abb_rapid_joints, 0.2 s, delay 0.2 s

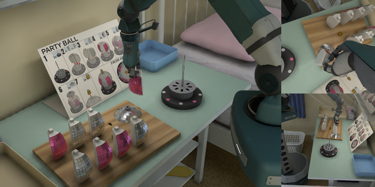R joints 44 42 89 49 -116, 429 -406 203, -19 -57 -80, 25 76 -60, 0, tips 17 50 120, 17 71 108, 6 43 75. Torso joints 691. Base. Camera 351 734 833, 5 -84 -55, -100 -5 -1
MoveAbsJ [43.8,42.0,88.8,49.4,-115.6], vmax, fine, tool0;
g_MoveTo 0.0;
Set_thumb [17.2,49.7,120.0];
Set_index [16.8,71.4,108.1];
Set_middle [6.0,43.5,74.7];
Set_torso [690.6];
Set_base [0.0,0.0,0.0];

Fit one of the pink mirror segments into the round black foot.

MoveAbsJ [53.6,48.1,77.6,54.6,-77.3], vmax, fine, tool0;
Set_thumb [18.6,57.3,116.6];
Set_index [16.5,68.7,107.8];
Set_middle [6.0,42.8,74.0];
